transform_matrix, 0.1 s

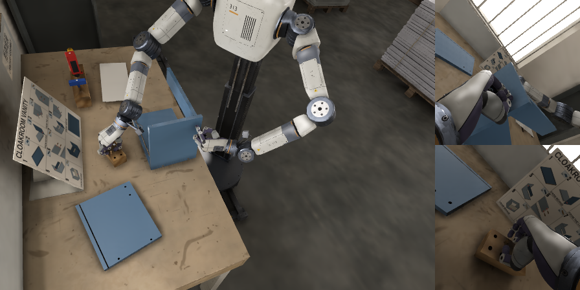R 687 -247 897, 9 -3 -100, 95 -31 10, 10, tips 17 29 106, 17 65 108, 6 43 74, -10 40 66, -21 39 60. L 482 52 1089, -32 -95 6, -95 32 1, 0, tips 21 -44 80, 18 -47 124, 6 -44 75, -10 -40 66, -23 -39 60. Base. Camera 1152 382 1888, -61 -21 -76, -50 85 16
right matrix: 0.312 0.946 0.090 0.687 0.950 -0.310 -0.030 -0.247 -0.001 0.095 -0.995 0.897; gripper: 0.010; thumb: 0.017 0.029 0.106; index: 0.017 0.065 0.108; middle: 0.006 0.043 0.074; ring: -0.010 0.040 0.066; little: -0.021 0.039 0.060
left matrix: 0.027 -0.949 -0.315 0.482 0.057 0.316 -0.947 0.052 0.998 0.008 0.063 1.089; gripper: 0.000; thumb: 0.021 -0.044 0.080; index: 0.018 -0.047 0.124; middle: 0.006 -0.044 0.075; ring: -0.010 -0.040 0.066; little: -0.023 -0.039 0.060
base: 0.000 0.000 0.000

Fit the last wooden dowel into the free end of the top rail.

right matrix: 0.311 0.946 0.092 0.687 0.950 -0.310 -0.030 -0.247 0.000 0.097 -0.995 0.892; thumb: 0.017 0.029 0.107; index: 0.017 0.065 0.107; middle: 0.006 0.044 0.075
left matrix: 0.027 -0.949 -0.316 0.481 0.058 0.317 -0.947 0.052 0.998 0.007 0.063 1.089; index: 0.017 -0.048 0.124
